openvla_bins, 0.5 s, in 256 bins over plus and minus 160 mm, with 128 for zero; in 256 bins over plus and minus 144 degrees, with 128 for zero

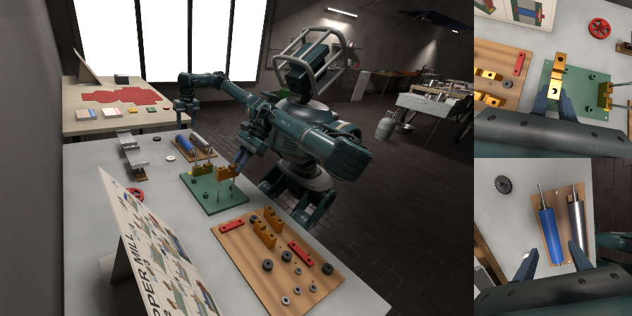R -243 -157 1073, -11 87 48, 82 -19 53, 58. L -2 32 759, -52 84 12, -56 -45 70, 20. Base. Camera 522, 11 -87 -48

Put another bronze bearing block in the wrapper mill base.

128 128 128 128 128 128 133 123 172 152 128 128 128 0 128 128 128
